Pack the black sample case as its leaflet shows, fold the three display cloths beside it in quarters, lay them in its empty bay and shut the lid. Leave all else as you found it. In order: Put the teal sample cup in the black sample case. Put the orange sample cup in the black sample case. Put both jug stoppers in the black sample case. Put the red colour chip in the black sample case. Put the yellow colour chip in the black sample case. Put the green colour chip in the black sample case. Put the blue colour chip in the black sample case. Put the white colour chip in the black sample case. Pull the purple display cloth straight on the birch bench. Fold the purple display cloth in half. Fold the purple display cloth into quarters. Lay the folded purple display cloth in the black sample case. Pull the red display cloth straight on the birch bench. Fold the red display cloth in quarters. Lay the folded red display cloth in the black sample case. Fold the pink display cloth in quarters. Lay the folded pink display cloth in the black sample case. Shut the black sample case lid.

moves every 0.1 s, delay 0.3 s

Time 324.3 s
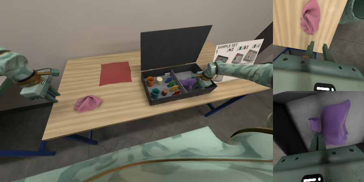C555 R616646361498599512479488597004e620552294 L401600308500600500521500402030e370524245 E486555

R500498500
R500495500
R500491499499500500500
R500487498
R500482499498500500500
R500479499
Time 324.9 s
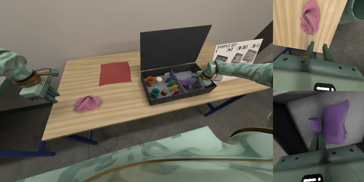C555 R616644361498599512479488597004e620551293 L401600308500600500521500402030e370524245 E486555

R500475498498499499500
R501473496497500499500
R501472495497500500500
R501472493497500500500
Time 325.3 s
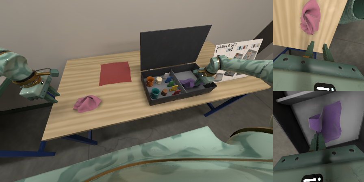C555 R616635360498600510479490597004e622547291 L401600308500600500521500402030e370524245 E486555

R502471491497500499500
R503471489497500499500
R503471487497500500500
R503472486497500500500
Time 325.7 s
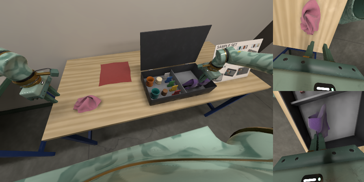C555 R616623357499600506479494598004e626542287 L401600308500600500521500402030e370524245 E486555

R503474484
R503477482498500499500
R503481480498500499500
R503486478498500500500
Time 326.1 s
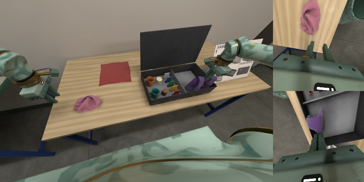C555 R617611351499600503479497598004e630539281 L401600308500600500521500402030e370524245 E486555

R503490476
R503494475
R503496474499500500500
R504497473
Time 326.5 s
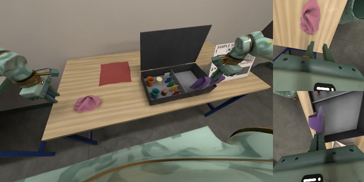C555 R619605342500600501479499598004e633539272 L401600308500600500521500402030e370524245 E486555

R504498472e506505474 Le499500500
R503498473e504506474
R503498475e504504476
R503498477e502502478
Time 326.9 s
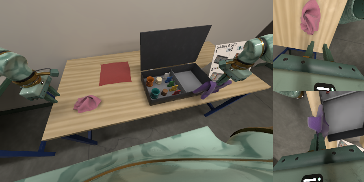C555 R620603331501600500479500598004e636539261 L401600308500600500521500402030e370524245 E486555

R502498481e502503482
R501498485
R501499490
R501499494
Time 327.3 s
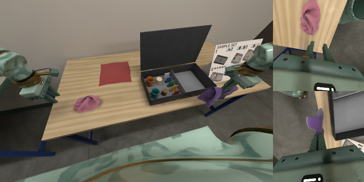C555 R621603321500600500479500598004e638541251 L401600308500600500521500402030e370524245 E486555

hold
hold
hold
R500500499
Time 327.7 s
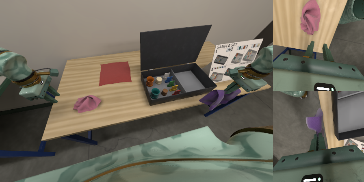C555 R622602318500600500479500598004e638541248 L401600308500600500521500402030e370524245 E486555

hold
B502500500
B507498500
B514496500
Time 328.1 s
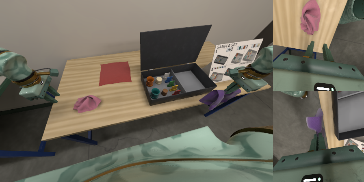C555 R622602318500600500479500598004e638541248 L401600308500600500521500402030e370524245 E486555

B519495499
B522495499
B522495500
B517495500
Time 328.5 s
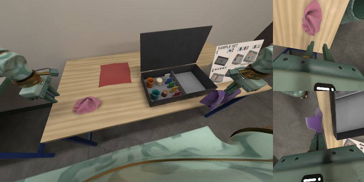C555 R622602318500600500479500598004e638541248 L401600308500600500521500402030e370524245 E486555

B510497500
hold
hold
hold
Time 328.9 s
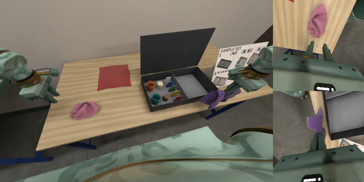C555 R622602318500600500479500598004e638541247 L401600308500600500521500402030e370524245 E486555

hold
hold
hold
hold
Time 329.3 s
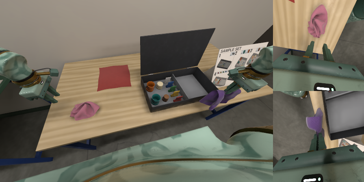C555 R622602318500600500479500598004e638541248 L401600308500600500521500402030e370524245 E486555

hold
hold
hold
hold
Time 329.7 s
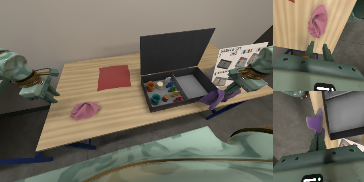C555 R622602318500600500479500598004e638541248 L401600308500600500521500402030e370524245 E486555

hold
hold
hold
hold
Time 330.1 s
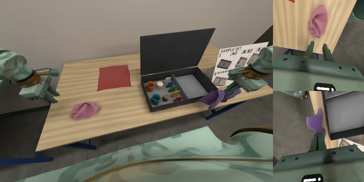C555 R622602318500600500479500598004e638541248 L401600308500600500521500402030e370524245 E486555

hold
hold
hold
hold
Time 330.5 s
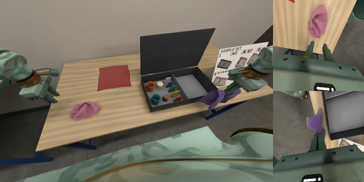C555 R622602318500600500479500598004e638541248 L401600308500600500521500402030e370524245 E486555

hold
hold
hold
hold
